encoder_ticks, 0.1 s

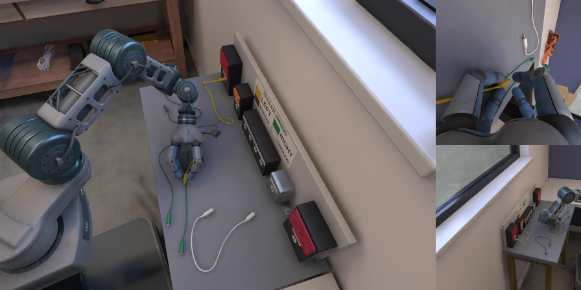R joints -41 10 67 87 68 61 140, 465 58 828, -37 -74 -56, -81 -4 59, 29, tips 0 -23 157, 24 0 157, 0 24 157, -23 0 157. Torso joints 589. Base. Camera 410 -312 1556, 23 49 -84, 91 -41 0
1584,2162,2805,3033,2817,2742,3642,29,0,-23,157,24,0,157,0,24,157,-23,0,157,589,0,0,2048

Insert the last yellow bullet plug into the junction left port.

1589,2160,2810,3025,2821,2749,3643,22,0,-20,158,19,0,157,0,20,157,-19,0,157,589,0,0,2048
